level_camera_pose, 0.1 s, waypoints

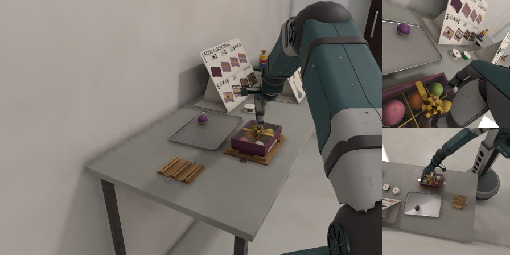R 224 445 949, -2 100 1, 9 -1 100, 31, tips 15 15 124, 15 79 126, 6 43 74. Base. Camera 548, -1 44 90, 100 3 0
R556611487498600501509499600031t500500500i500500500m500500500 B500500500

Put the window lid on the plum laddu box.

R556594478498600501510499599031
